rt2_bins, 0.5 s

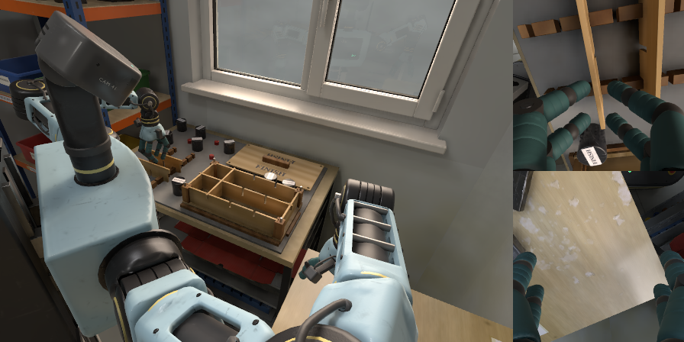R 363 -304 206, 0 0 -100, 0 100 0, 112, tips 19 -66 131, 19 66 131, -19 66 131, -19 -66 131. L 272 496 109, 0 -1 -100, 94 35 0, 15, tips 19 16 131, 19 -15 131, -19 -16 131, -19 15 131. Base. Camera 35 -483 700, 49 67 -56, 83 -55 6

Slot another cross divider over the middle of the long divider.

0 128 128 128 128 128 128 0 128 128 128 128 128 128 128 128 128 128 128 128 119 141 121 129 129 147 221 128 128 128 128 128 128 128 128 128 128 128 128 128 128 128
